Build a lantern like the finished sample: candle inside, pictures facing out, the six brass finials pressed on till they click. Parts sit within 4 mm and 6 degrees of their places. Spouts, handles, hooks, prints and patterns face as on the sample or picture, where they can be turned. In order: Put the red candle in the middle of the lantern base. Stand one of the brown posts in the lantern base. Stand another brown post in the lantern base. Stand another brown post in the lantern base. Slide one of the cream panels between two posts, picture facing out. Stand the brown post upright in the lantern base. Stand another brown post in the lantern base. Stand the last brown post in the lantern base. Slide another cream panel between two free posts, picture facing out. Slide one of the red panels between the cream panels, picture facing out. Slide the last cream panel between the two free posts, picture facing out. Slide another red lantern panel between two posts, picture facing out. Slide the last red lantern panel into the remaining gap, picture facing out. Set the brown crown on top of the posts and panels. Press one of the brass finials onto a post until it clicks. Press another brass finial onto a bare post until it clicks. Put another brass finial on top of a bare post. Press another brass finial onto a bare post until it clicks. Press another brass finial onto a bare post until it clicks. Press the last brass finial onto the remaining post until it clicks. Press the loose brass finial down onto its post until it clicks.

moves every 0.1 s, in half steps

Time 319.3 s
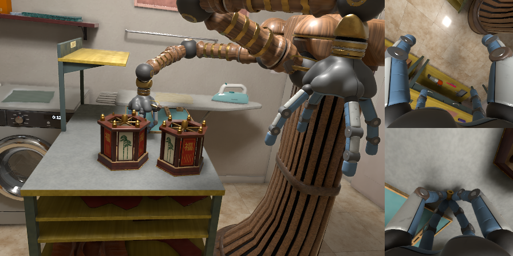C519 R451622582500600500400500494011t500480677i519504676m501511672r488499673e499526671 L573549394500600500498500600195t500610679i610500679m500390679r390500679e501481468

R502486500
hold
Rt500507497i491490496
hold
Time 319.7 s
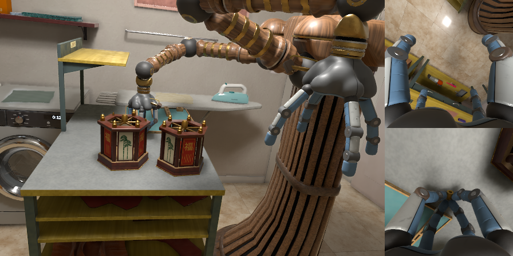C519 R451620581500600500400500494011t500480677i519503677m501511672r488499673e499525671 L572549394500600500498500600195t500610679i610500679m500390679r390500679e501481468

R502496504
R503488506498498500500t500508495
R505480511496492502500
R507480515494484503500
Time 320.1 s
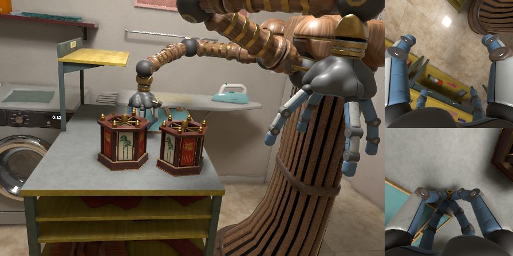C519 R451618582500600499400500491010t500481677i520502678m501511672r488499673e500525673 L572549394500600500498500600195t500610679i610500679m500390679r390500679e501481468

R506484519490476503500
R506490523488470503500t500506497i489491494e524510539
R508496523485468505500e526512539
R508500523485466507500e528516539
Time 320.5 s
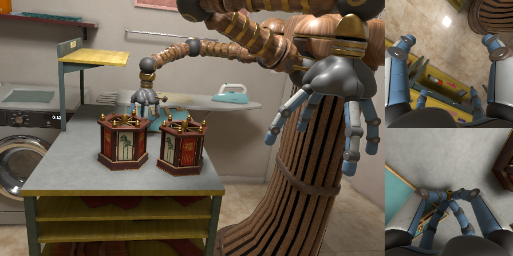C519 R452616586498599490405495470011t500481677i521502678m501511672r488499673e506526682 L572549394500600500498500600195t500610679i610500679m500390679r390500679e501481468

R508502521487466509500
R506502521487468509500
R506502521487468509500
R506502521487468511500
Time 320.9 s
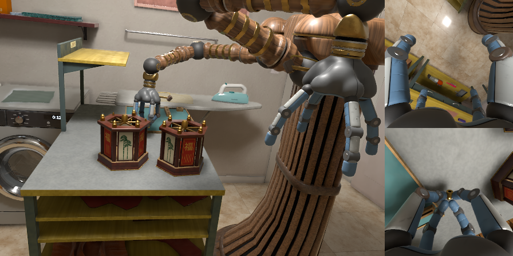C519 R453616590495598479416485448011t500480677i521502678m501511672r488499673e513530691 L572549394500600500498500600195t500610679i610500679m500390679r390500679e501480468

R508502521487468511500e533522533
R508500521489468511500e531518531
R508500521489468513500e533524530
R506502521488468515500e535526530
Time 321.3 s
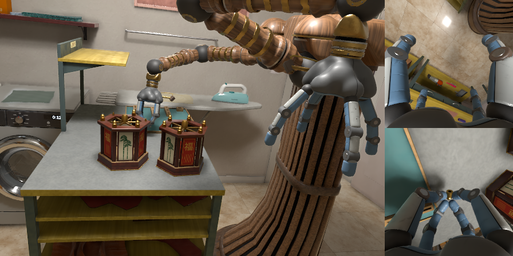C519 R454617595493595469434473430011t500481677i521502678m501511672r488499673e521535699 L572549394500600500498500600195t500610679i610500679m500390679r390500679e501481468

R506502521488468515500e535526528
R508504521488468515500e536528526
R508502521488470517500
R508504519488470517500
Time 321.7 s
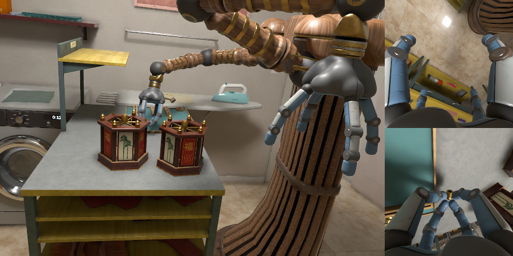C519 R455618599491591459457459420011t500480677i521502678m501511672r488499673e530540706 L572549394500600500498500600195t500610679i610500679m500390679r390500679e501481468

R506502519490470517500
R506502521490470519500
R508502521490472519500
R508502519490472521500
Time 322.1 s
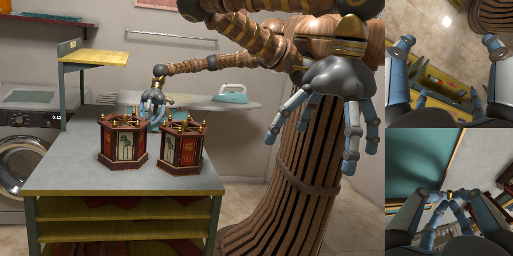C519 R456618603489585449483448416011t500480677i521502678m501511672r488499673e539548710 L572549394500600500498500600195t500610679i610500679m500390679r390500679e501481468

R506502519490472521500e535532512
R506504521490472521500e535532510
R508504521490472523500e537536508
R508502519492474523500
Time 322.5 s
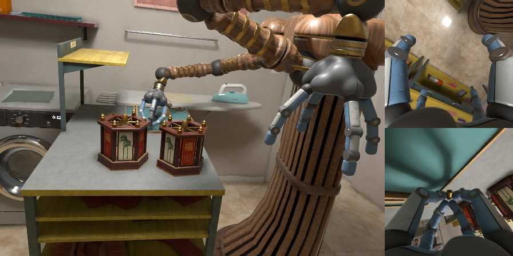C519 R457619607487579440511441420011t500480677i521502678m501511672r488499673e549556713 L572549394500600500498500600195t500610679i610500679m500390679r390500679e501481468

R506502519492474523500
R506502519491474525500
R506502519491476525500
R506504519491478525500
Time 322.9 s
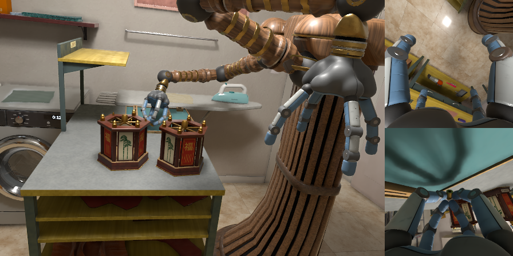C519 R458620611486572432537440429011t500480677i521502678m501511672r488499673e557564714 L572549394500600500498500600195t500610679i610500679m500390679r390500679e501481468

R508506517491478525500
R507508515494482521500t500506497i488492493
R505508511494488516500e515524493
R503508506497492510500e507516495
